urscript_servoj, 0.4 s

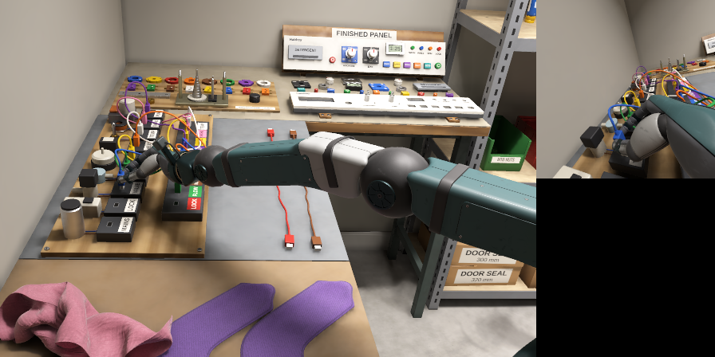R joints -20 84 29 0 69, 892 340 64, 42 75 -51, 88 -47 3, 5, tips 16 33 124, 16 61 126, 7 45 63. Torso joints 626. Base. Camera -47 619 608, 72 -49 -49, -53 -85 6
servoj([-0.3464, 1.4663, 0.5043, 0.0018, 1.1996])
rq_move(243)
set_thumb([0.016, 0.033, 0.124])
set_index([0.016, 0.061, 0.126])
set_middle([0.007, 0.045, 0.063])
set_torso([0.626])
set_base([0.000, 0.000, 0.0000])

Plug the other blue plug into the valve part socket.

servoj([-0.3462, 1.4892, 0.4747, 0.0121, 1.1990])
rq_move(255)
set_thumb([0.017, 0.049, 0.119])
set_index([0.019, 0.044, 0.120])
set_base([0.000, 0.000, 0.0004])
